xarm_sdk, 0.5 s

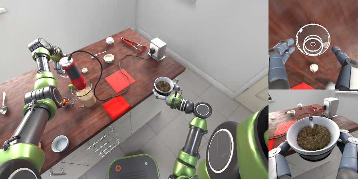R 481 -237 107, 93 20 -30, 21 -98 0, 98, tips 0 -57 145, 12 59 146, -12 58 146. L 796 390 51, 0 0 -100, 97 -24 0, 101, tips 0 60 145, 12 -58 146, -12 -58 147. Base. Head -9 56. Camera 105 -10 696, 55 -8 -83, -15 -99 0
right.set_servo_cartesian([480.6, -236.9, 107.3, 179.3, -72.3, 12.5])
right.set_gripper_position(663)
right.move_thumb(0.0, -57.2, 145.1)
right.move_index(11.5, 58.7, 146.3)
right.move_middle(-11.5, 57.8, 146.4)
left.set_servo_cartesian([796.2, 390.4, 51.3, 179.9, -0.1, 76.1])
left.set_gripper_position(678)
left.move_thumb(0.0, 59.6, 145.1)
left.move_index(11.5, -57.8, 146.4)
left.move_middle(-11.5, -58.3, 146.7)
base.move(0.0, 0.0, 0.0)
head.move(-8.5, 56.1)

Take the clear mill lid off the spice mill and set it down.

right.set_servo_cartesian([480.5, -236.9, 107.8, 179.3, -72.4, 12.5])
right.set_gripper_position(561)
right.move_thumb(0.0, -26.7, 145.0)
right.move_index(11.5, 34.1, 146.5)
right.move_middle(-11.5, 34.2, 146.6)
left.set_servo_cartesian([763.9, 418.4, 136.6, 179.9, -0.1, 76.1])
left.set_gripper_position(683)
left.move_thumb(0.0, 60.0, 144.9)
left.move_index(11.5, -58.6, 146.1)
left.move_middle(-11.5, -59.0, 146.4)
base.move(-0.1, 0.0, 0.0)
